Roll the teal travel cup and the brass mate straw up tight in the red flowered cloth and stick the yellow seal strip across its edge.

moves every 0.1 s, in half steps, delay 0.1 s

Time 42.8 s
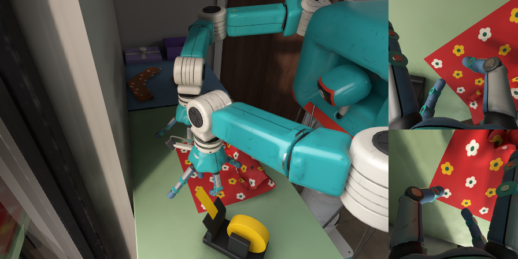C538 R496621391500600500502500400042t500472623i592500612m500528623r405500610e514557460 L508621348500600500451500587042t500528623i595500610m500472623r404500608e558555298

R483524494e500506484 L491534495
R483528494e502512486 L494532497
R489526493e503516488 L498530500
R496524496 L500524500
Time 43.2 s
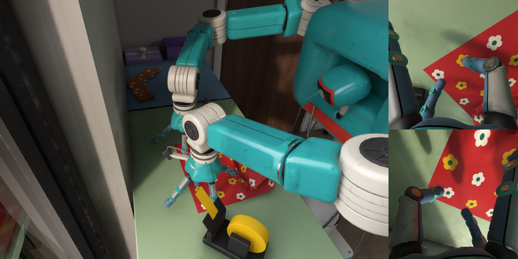C538 R493626390500600500502500400042t500472623i592500612m500528623r405500610e514559458 L506628347500600500451500587042t500528623i595500610m500472623r404500608e558558299

R500522500 L502514500
R500518500
hold
R500504500 Lt500496499i500500499m500505499r502500502
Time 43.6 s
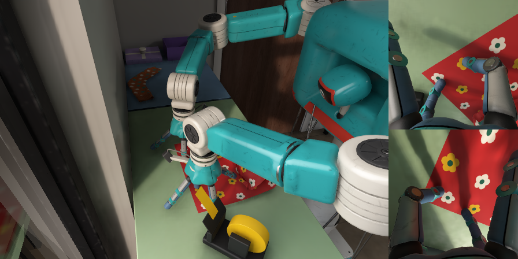C538 R492630390499600500502500400042t500473623i592500612m500528623r405500610e515562456 L506629347500600500451500587041t500527623i595500610m500473622r404500608e558560300

Lt500493498i497500502m500510497r505500504
R500504502m500499500 Lt500493498i495500504m500510497
Rt500503499i503500497m500494498r500500499 L504506500t500495498i494500504r505500504
Rt500507498i500500499m500489497r503500502 Lt500498500m500502500r505500504
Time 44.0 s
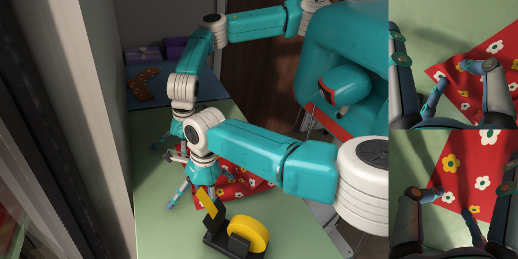C538 R492630390499600500502500400041t500473622i592500612m500528623r405500610e515562456 L506630348500600500451499587027t500522621i589500614m500481620r408500612e558560300

Ri497500502r505500504 Lt500500501m500498502r505500504
Rt500505499i496500503m500492498r506500504 Lt500502502i503500498m500496502r506500504
Rt500502501i497500502m500497500 Li506500496m500496502r503500502
Rt500491503i506500495m500510503r495500496 Li507500495m500496502r501500500
